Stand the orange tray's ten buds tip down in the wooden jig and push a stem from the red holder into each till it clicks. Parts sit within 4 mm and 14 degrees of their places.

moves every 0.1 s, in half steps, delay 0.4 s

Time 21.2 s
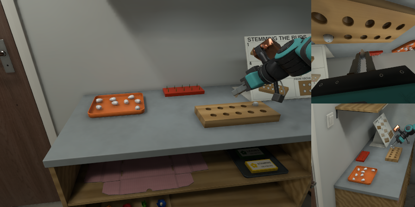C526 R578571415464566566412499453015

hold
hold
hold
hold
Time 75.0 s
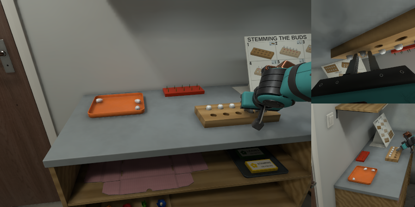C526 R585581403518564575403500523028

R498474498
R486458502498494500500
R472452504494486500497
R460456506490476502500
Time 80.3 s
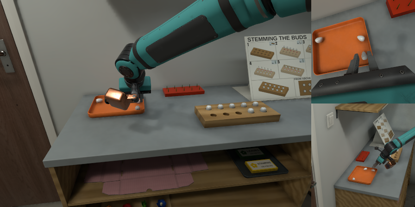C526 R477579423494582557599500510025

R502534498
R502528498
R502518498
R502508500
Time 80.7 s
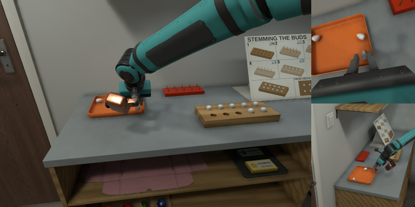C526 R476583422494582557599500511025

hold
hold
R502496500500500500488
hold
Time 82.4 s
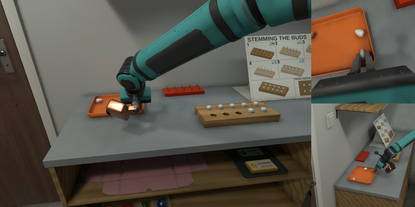C526 R476588422494582557599500511015

R598442478461548501500
R609456473451558505500
R613462472450562510500
R613472472449564514500
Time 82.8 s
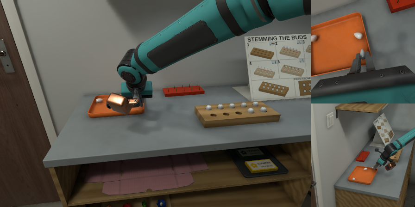C526 R481580421497584554600500506015

R611476475451564518500
R609482474453564524500
R609482474455562527500
R609486474459562531500
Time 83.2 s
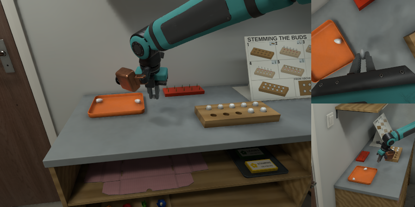C526 R497573417506595530597501475015

R608490473463562536500
R608492475468564540500
R606492474471562542500
R606494474476562544500
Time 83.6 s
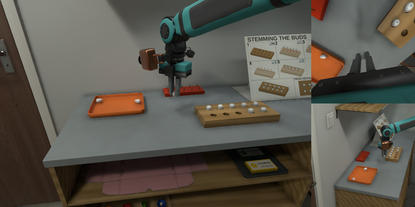C526 R517569413498600500579501439015

R607498473480562546500
R608504473487562548500
R611508472490560548500
R607516474495556545500
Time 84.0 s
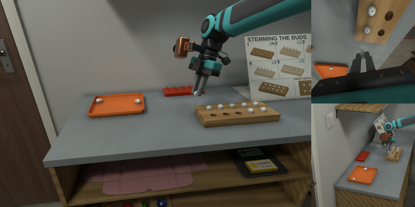C526 R537568408470594484549501413015

R599524476498550540500
R574528483503536526500
R545528487502518513500
R519520492502506502500
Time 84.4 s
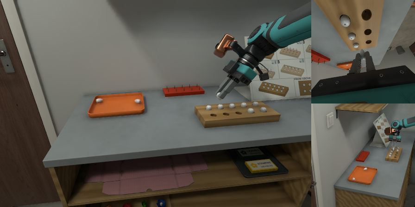C526 R556568404438578493512501401015

hold
hold
hold
hold
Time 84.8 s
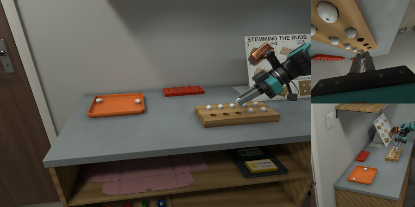C526 R571573401424564511486500401015

hold
hold
R498500498
R496500498
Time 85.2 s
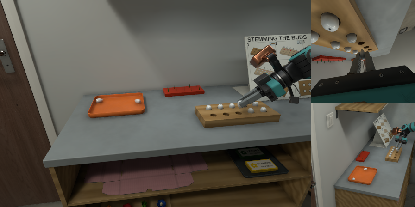C526 R572574400424564511486501401015

hold
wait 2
R500500498
R500504498
R500512498
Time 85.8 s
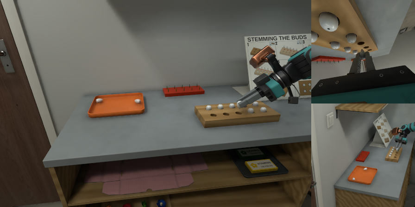C526 R571575400424564511486501401015

R500520496
R500524496
R500524498
R500518498
R500512498500500500514
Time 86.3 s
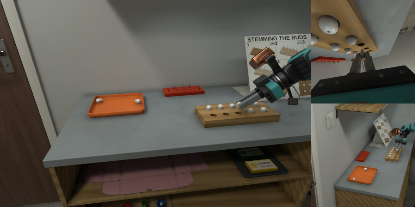C526 R571576400424564511486500401015

hold
hold
hold
hold
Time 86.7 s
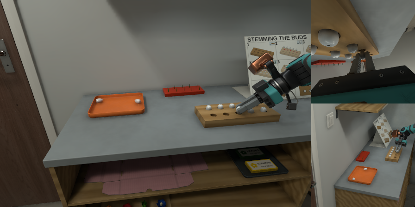C526 R572581400424564511486500401015

hold
R500486498
R496474500
R478458504500498498500
R453450512498496496503
R417450522499492490500
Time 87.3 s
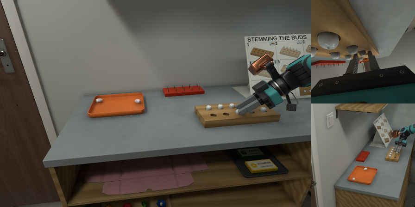C526 R572581400424564511486500401029

R390458532498490484500
R372468538499488480500
R366476540499486478500
R364482542500486476500
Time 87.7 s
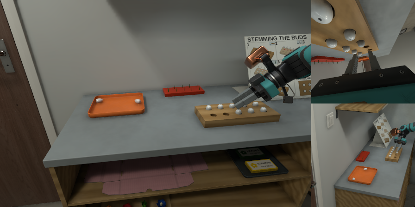C526 R566574402425566509488500401032

R362486541501484476500
R361490541500484475500
R361492540501484475500
R361494540502484475500
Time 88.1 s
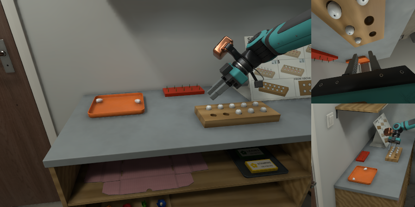C526 R541568410436577502497500400032

R361498541503484475500
R362500543504484476500
R362502541504484475500
R362502541504484477500
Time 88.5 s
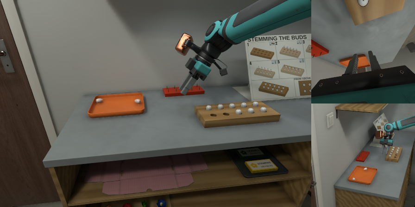C526 R518567416448585497506500400032

R364504541504484476500
R364506541506484477500
R363508540507484477500
R364512540508484476500
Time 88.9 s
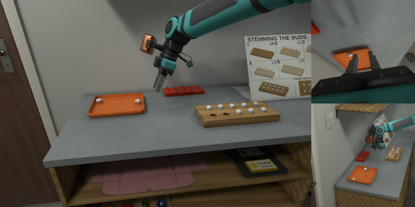C526 R493568424464593494516500401032

R366514541508486477500
R366518541507486477500
R367520540507486480500
R375526538508486482500
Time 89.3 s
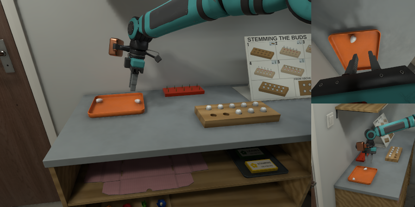C526 R465569433481598495528500404032

R391530533507490486500
R424530524505494491500
R456526514
R484514507
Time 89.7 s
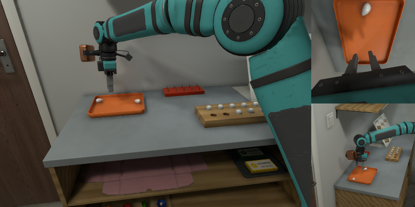C526 R443573440494600497535500406032

hold
hold
hold
hold
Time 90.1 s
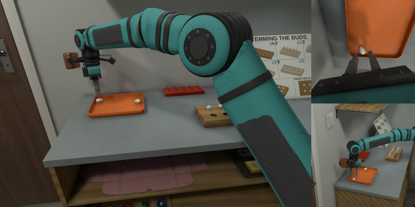C526 R430579444501600500539500408032

hold
R504496500
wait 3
R503502499
R503508499
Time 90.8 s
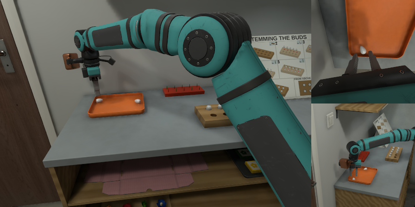C526 R429579444500600500539500408032

R503518499500502500500
R502526501500504500500
R500534500
R502534501
R503526499
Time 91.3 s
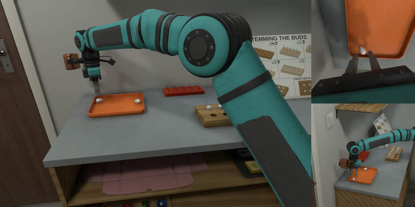C526 R430580444500600500539500408032

R503514499
R503506499
hold
hold
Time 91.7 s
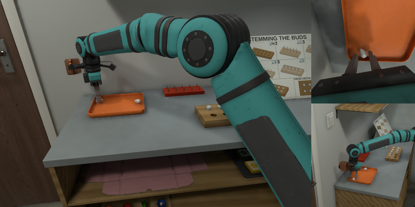C526 R429586444500600500537500407032

R503496499500502500482
hold
hold
hold
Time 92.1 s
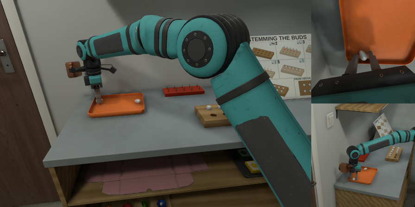C526 R429588444500600500537500407032

hold
hold
R505490498500504500500
R512484498500510500500
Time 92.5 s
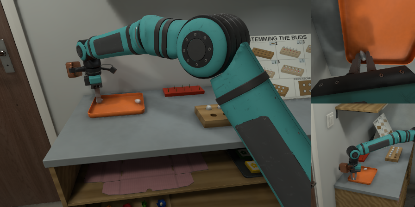C526 R430588444500600500536500407016

R529484499502528501500
R543490500502542501500
R540500501499538502500
R527508501500524502516
R512510500500510500500
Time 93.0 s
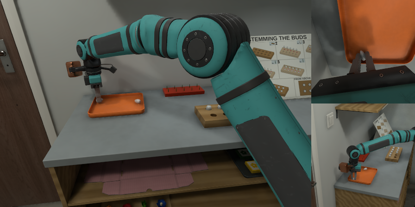C526 R430587444501600500534500406015

hold
hold
hold
hold
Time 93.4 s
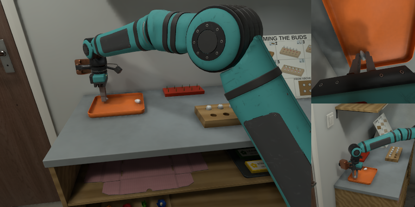C526 R436587444500600500513500401026

R502496500501500494500
R502494500502498488500
R500494500504496474500
R503494499506494462500
R503494499508492449500
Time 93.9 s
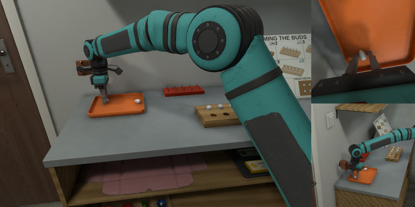C526 R437588444500600500512500401031

R503496500509490441500
R503498501510490443500
R503500501510492447500
R504498501507494461500
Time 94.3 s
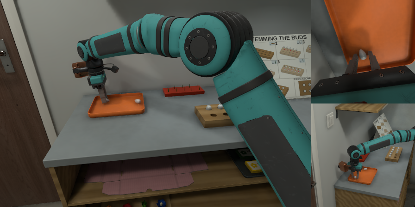C526 R437588444514599502514501401031

R502498500505496473483
hold
hold
hold
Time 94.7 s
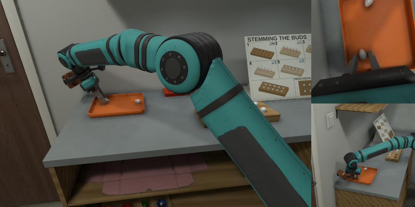C526 R437588445546588509520500402031

hold
R502498500500500500497
hold
hold
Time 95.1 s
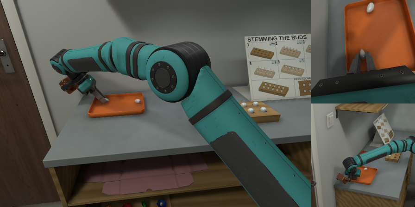C526 R437588445556582512521500402016

hold
R504484500500500500496
R506472497500500500509
R521454492500504504500
R543444484499508508500
R578440472498520518500
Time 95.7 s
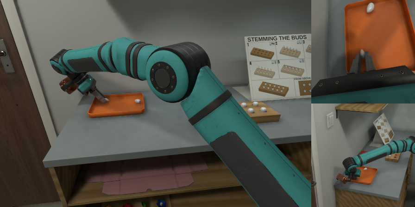C526 R437588445556582512521500402014

R604444463497530529500
R624454455498540537500
R630462452500544541500
R631470450501546544500
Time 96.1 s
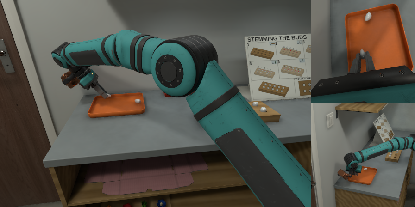C526 R441581443554583510518500402015

R630474451505546547500
R632476451509548545500
R633480450512548545500
R633482450516548544500
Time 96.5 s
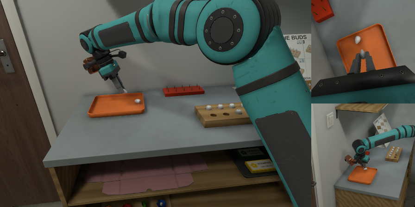C526 R463573435535594499493501400015

R634484451520548543500
R634486451523548540500
R634490451525548537500
R632494450528548535500
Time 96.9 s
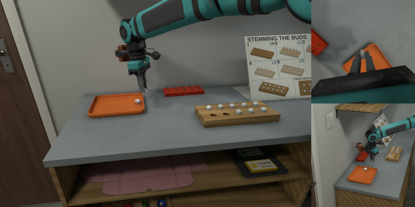C526 R487570427506600498464500407015

R631496451532548532500
R634498450533548531500
R634500451535548527500
R633504449537546523500
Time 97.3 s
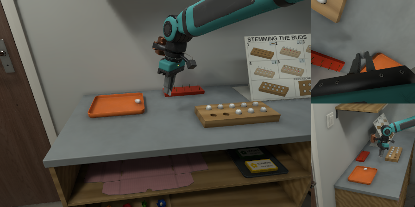C526 R511568418483597514437500422015

R630510452538544519500
R622516454534540514500
R608522461530534510500
R577526471519522506500
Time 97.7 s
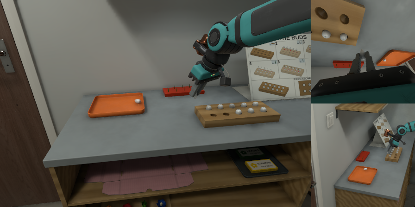C526 R535568409472587541416499445015

R546524485
R522516493
hold
R501500498501500498500
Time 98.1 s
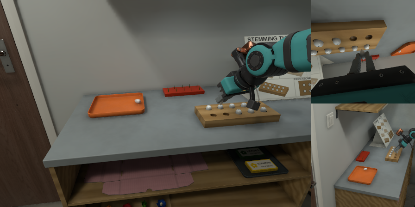C526 R558572400477573565405499468015

hold
hold
R501502498
R501506498
